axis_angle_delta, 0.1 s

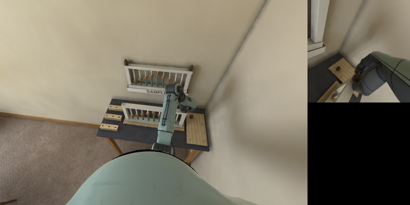R 568 -318 1058, 0 0 -100, -12 -99 0, 28, tips 19 32 149, 31 78 150, 8 78 150, -14 52 67. Base. Head -9 53. Camera 105 -12 1803, 60 -10 -79, -16 -99 0

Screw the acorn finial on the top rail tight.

position: -0.1 0.0 0.0; rotation: 0.00 0.00 1.00 19.5; gripper: 3.2; thumb: -0.1 -0.2 0.0; index: 0.0 0.3 0.0; middle: 0.0 0.3 0.0; ring: 0.0 0.0 0.0
base: 0.0 0.0 0.0
head: 0.1 0.0
